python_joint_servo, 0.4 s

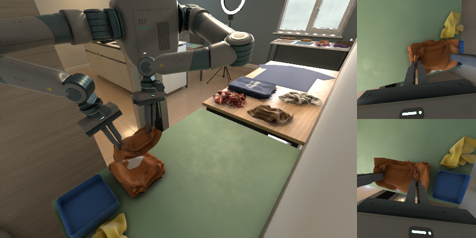R joints 97 72 -123 133 77 -57 47, 411 -319 259, 4 22 -97, 26 -94 -21, 7. L joints 80 -5 -103 116 63 -80 141, 371 -176 259, 14 -17 -97, 26 -94 21, 7. Torso joints 885. Base. Camera 936 -346 699, -72 40 -57, 51 86 -4
right.servo_j([1.685, 1.257, -2.144, 2.317, 1.346, -0.993, 0.814])
right.gripper.move(0.007)
left.servo_j([1.391, -0.093, -1.801, 2.022, 1.092, -1.395, 2.456])
left.gripper.move(0.007)
torso.move(0.885)
base.move(0.000, 0.000, 0.000)

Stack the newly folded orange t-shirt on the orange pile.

right.servo_j([1.654, 1.391, -2.181, 2.360, 1.302, -1.009, 0.729])
right.gripper.move(0.004)
left.servo_j([1.338, -0.201, -1.831, 1.991, 1.058, -1.407, 2.540])
